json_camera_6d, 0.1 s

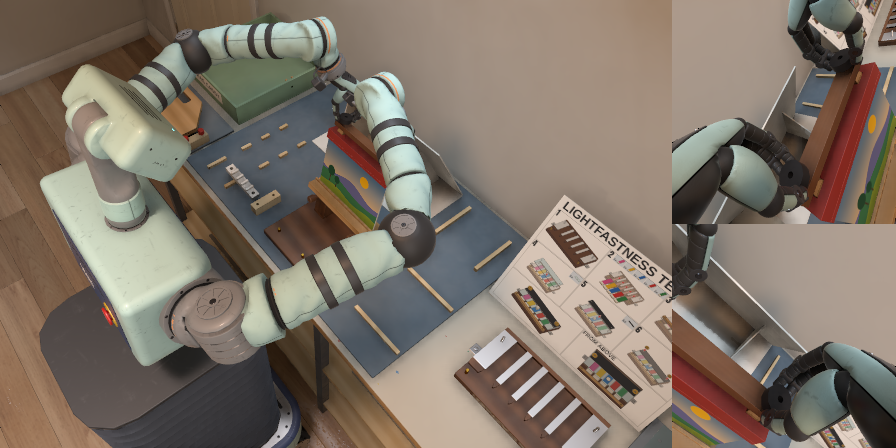R 116 -144 1178, -19 69 70, 81 -30 50, 21, tips 12 23 104, 18 57 105, 3 57 105. L 22 -240 1243, -18 67 72, -96 4 -28, 22, tips 13 -22 104, 18 -58 105, 3 -56 105. Base. Camera 1192, 1 -58 -81
{"right": {"position": [0.116, -0.144, 1.178], "rotation": [-0.555, -0.664, 0.501, 0.811, -0.297, 0.504], "gripper": 0.021, "thumb": [0.012, 0.023, 0.104], "index": [0.018, 0.057, 0.105], "middle": [0.003, 0.057, 0.105]}, "left": {"position": [0.022, -0.240, 1.243], "rotation": [0.217, 0.738, -0.639, -0.959, 0.038, -0.282], "gripper": 0.022, "thumb": [0.013, -0.022, 0.104], "index": [0.018, -0.058, 0.105], "middle": [0.003, -0.056, 0.105]}, "base": [0.000, 0.000, 0.000]}

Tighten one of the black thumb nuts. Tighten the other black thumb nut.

{"right": {"position": [0.117, -0.144, 1.178], "rotation": [-0.109, -0.725, 0.680, 0.978, 0.045, 0.204], "gripper": 0.006, "thumb": [0.014, 0.036, 0.101], "index": [0.017, 0.049, 0.102], "middle": [0.004, 0.052, 0.103]}, "left": {"position": [0.022, -0.240, 1.244], "rotation": [-0.243, 0.670, -0.702, -0.952, -0.302, 0.041], "gripper": 0.007, "thumb": [0.014, -0.032, 0.102], "index": [0.017, -0.049, 0.103], "middle": [0.004, -0.054, 0.104]}, "base": [0.000, 0.000, 0.000]}
